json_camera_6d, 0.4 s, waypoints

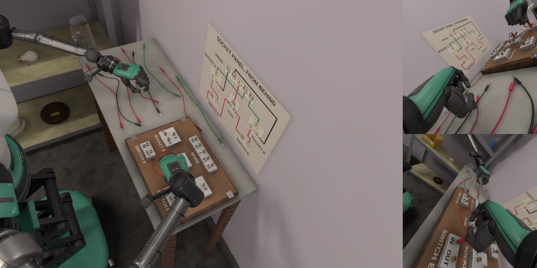R -106 131 900, -11 39 91, -37 -87 33, 3, tips 16 35 104, 18 62 108, 7 44 74, -10 40 66, -21 39 59. L -225 -164 1113, 46 63 62, -84 9 53, 6, tips 18 -32 107, 18 -62 108, 6 -44 75, -10 -40 66, -21 -39 60. Base. Camera 900, 10 -57 -82
{"right": {"position": [-0.106, 0.131, 0.900], "rotation": [-0.921, 0.305, -0.242, -0.374, -0.866, 0.330], "gripper": 0.003, "thumb": [0.016, 0.035, 0.104], "index": [0.018, 0.062, 0.108], "middle": [0.007, 0.044, 0.074], "ring": [-0.010, 0.040, 0.066], "little": [-0.021, 0.039, 0.059]}, "left": {"position": [-0.225, -0.164, 1.113], "rotation": [-0.279, 0.769, -0.575, -0.842, 0.091, 0.531], "gripper": 0.006, "thumb": [0.018, -0.032, 0.107], "index": [0.018, -0.062, 0.108], "middle": [0.006, -0.044, 0.075], "ring": [-0.010, -0.040, 0.066], "little": [-0.021, -0.039, 0.060]}, "base": [0.000, 0.000, 0.000]}

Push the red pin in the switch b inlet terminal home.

{"right": {"position": [-0.107, 0.140, 0.912], "rotation": [-0.919, 0.298, -0.257, -0.371, -0.875, 0.310], "gripper": 0.015, "thumb": [0.020, 0.023, 0.109], "index": [0.017, 0.067, 0.108], "middle": [0.007, 0.044, 0.074], "ring": [-0.010, 0.040, 0.065], "little": [-0.022, 0.039, 0.060]}, "left": {"position": [-0.223, -0.164, 1.114], "rotation": [-0.271, 0.769, -0.579, -0.849, 0.092, 0.520], "gripper": 0.006, "thumb": [0.018, -0.032, 0.107], "index": [0.018, -0.062, 0.108], "middle": [0.006, -0.044, 0.075], "ring": [-0.010, -0.040, 0.067], "little": [-0.022, -0.039, 0.059]}, "base": [0.000, 0.000, 0.000]}
